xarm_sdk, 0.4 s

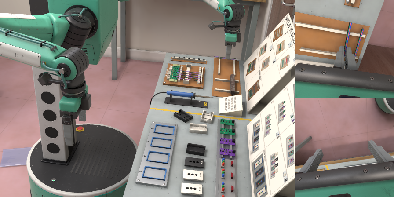R 208 -661 928, 0 0 -100, 0 100 0, 110. L 659 165 824, 1 0 -100, 0 100 0, 5. Base. Camera 543 -1580 1621, -12 85 -52, 99 16 3
right.set_servo_cartesian([207.7, -661.0, 927.8, 179.9, -0.1, -180.0])
right.set_gripper_position(850)
left.set_servo_cartesian([659.1, 165.0, 824.0, -179.9, 0.5, 179.9])
left.set_gripper_position(36)
base.move(0.0, 0.0, 0.0)

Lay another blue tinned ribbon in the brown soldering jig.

right.set_servo_cartesian([207.6, -661.0, 927.8, 180.0, -0.1, -180.0])
left.set_servo_cartesian([574.6, 94.8, 832.2, -179.9, 0.4, 179.8])
left.set_gripper_position(48)
